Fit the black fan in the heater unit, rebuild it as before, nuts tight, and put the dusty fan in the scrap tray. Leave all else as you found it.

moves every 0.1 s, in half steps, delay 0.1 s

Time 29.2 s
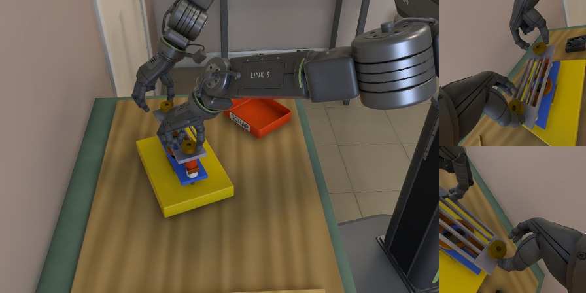C542 R459651460500600500408500461043t514510605i520565605m506565605r492534555l482533550e521573523 L477651424500600500597500475046t510493604i520435605m505435605r492467555l482467550e554576373

R539498497 L512498521t502493500
R542498478 L526498497t501494500e507494486
R533498470 L529498472t501497500e514492471
R522498473 L521498454t500499500e514490471
L509500455
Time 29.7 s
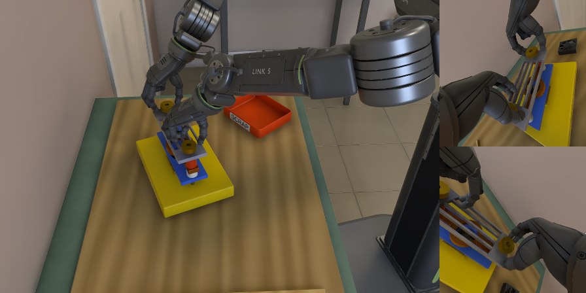C542 R466650457500600500407500464039t512513605i520565605m506565605r492534555l482533550e522572525 L480650425500600500596500472039t513486604i520435605m505435605r492467555l482467550e553576373

L504500470
hold
hold
hold
hold
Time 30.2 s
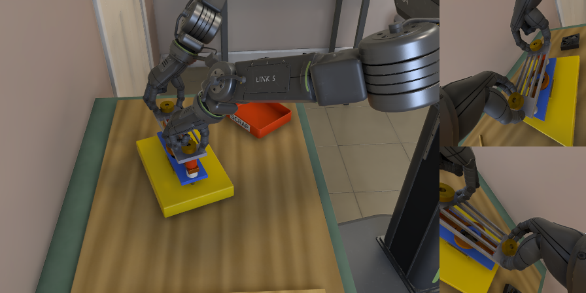C542 R466651456500600500407500464039t512513605i520565605m506565605r492534555l482533550e521572524 L480651421500600500596500472039t513486604i520435605m505435605r492467555l482467550e555575369

R503498499500498500500t500502500i499498500m499497500 L503498499500498500500t500498500i500503500m500502500
Rt500505500i499495500m499495500 Lt500496500i500505500m500504500
R502498501m500495500 L502498501500498500500i500505500m500504500
R502498501500494500500t500505500i500496500m500495500 L502498501500492500500t500496500i500505500m500504500
R504500502500464500500t500505500i500496500m500495500e498494504 L504500502500464500500t500497500i500505500m500504500
R504500502500436500500i500496500m500494500 L504500500500436500500t500497500i500506500m500504500
